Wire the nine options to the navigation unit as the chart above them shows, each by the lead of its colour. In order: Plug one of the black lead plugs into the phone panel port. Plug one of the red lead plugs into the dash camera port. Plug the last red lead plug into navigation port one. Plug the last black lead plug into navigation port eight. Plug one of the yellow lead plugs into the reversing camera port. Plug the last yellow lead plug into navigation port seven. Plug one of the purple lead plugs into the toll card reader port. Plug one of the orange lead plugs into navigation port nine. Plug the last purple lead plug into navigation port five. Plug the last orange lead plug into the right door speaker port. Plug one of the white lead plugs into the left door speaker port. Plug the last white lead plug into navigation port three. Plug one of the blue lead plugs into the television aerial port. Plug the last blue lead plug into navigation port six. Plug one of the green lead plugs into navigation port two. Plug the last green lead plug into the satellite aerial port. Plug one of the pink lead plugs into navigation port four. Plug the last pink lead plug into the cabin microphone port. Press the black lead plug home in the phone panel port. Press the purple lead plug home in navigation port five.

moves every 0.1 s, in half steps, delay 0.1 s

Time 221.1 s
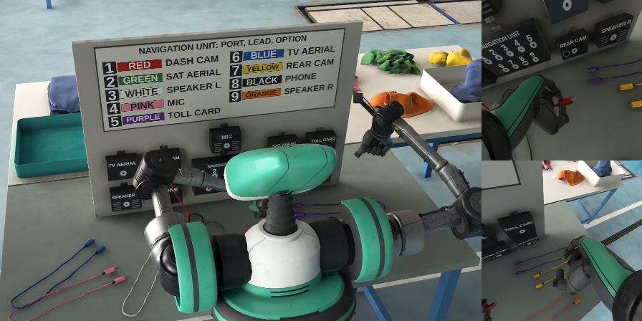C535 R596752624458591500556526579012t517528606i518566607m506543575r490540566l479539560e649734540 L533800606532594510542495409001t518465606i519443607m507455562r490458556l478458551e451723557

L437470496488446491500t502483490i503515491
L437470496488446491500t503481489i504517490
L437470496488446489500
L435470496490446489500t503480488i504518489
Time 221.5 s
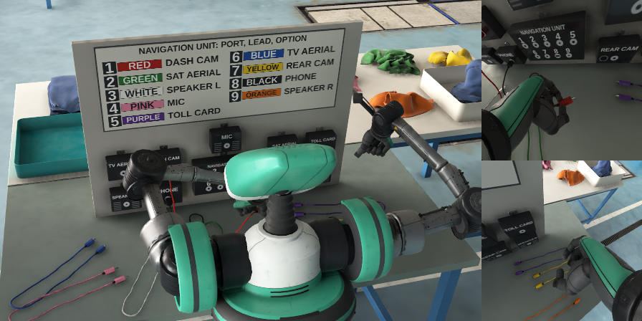C535 R596752624458591500556526579012t517528606i518566607m506543575r490540566l479539560e649734540 L520793606534593514572484432001t518465605i519443607m507455562r490456555l478458550e444721555

L437472494493446488500
L439472495493446488500e471490482
L439472495495446486500e472488481
L441472495497446487500
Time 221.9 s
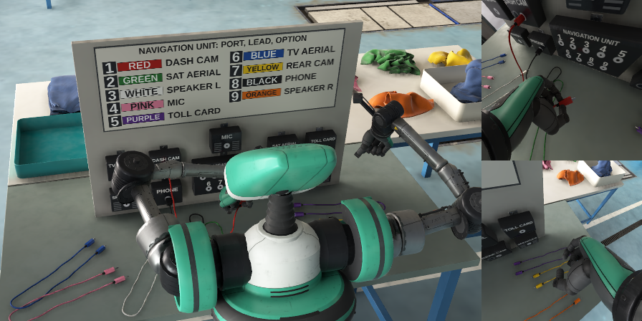C535 R596752624458591500556526579012t517528606i518566607m506543575r490540566l479539560e649734540 L507787605536591523590473466001t518465605i519443607m507455562r490456555l478458550e438720551

L442474494497446487500t502482489i503516490
L443474496500448485500t502481489i503517490
L445480507501450486500t503480488i504518489
L448488520501456488500t502484491i502515492
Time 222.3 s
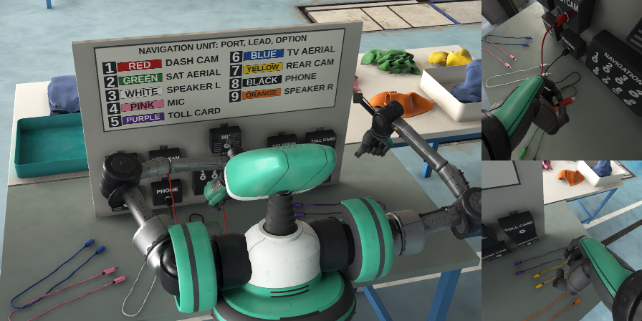C535 R596752624458591500556526579012t517528606i518566607m506543575r490540566l479539560e649734540 L495781605534587535593463502001t518465606i519443607m507455562r490456555l478458550e431719546

L458506543500470494500t502488494i501511495m500500499
L468520560500486498500t502491495i501508496
L480528561500496500500t502489494i502509495
L485522552t502487493i502511494m500500501
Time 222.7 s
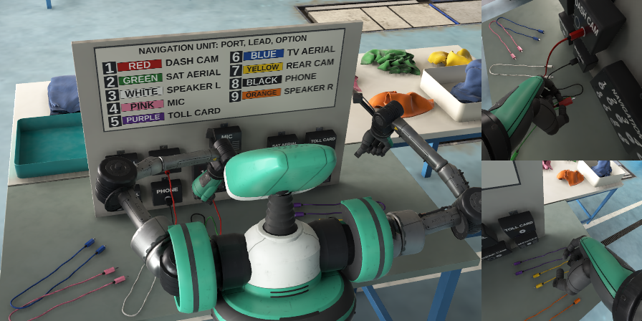C535 R596752623458591500556526579012t517528606i518566607m506543575r490540566l479539560e649734540 L486782613530585543588458523001t518466606i518443608m507455562r490456555l478458550e430721546

L493512529t502485492i503513493
L498504510t502483490i503515492
L500500500i503514492
Lt502488494i502510495m500500499
